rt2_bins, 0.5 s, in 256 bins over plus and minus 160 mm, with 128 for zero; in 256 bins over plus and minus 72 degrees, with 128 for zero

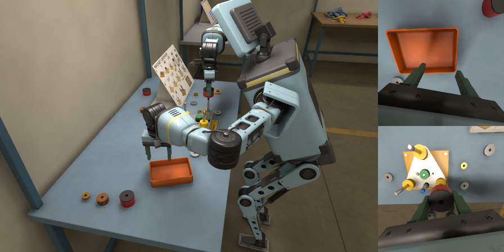R 364 32 201, 0 0 -100, 29 -96 0, 53. L 464 443 79, 0 0 -100, 98 22 0, 74. Base. Camera 91 1171 774, 26 -79 -56, -95 -31 -1

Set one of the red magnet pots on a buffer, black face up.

0 128 128 116 128 128 128 159 128 128 128 128 128 128 84 128 128 128
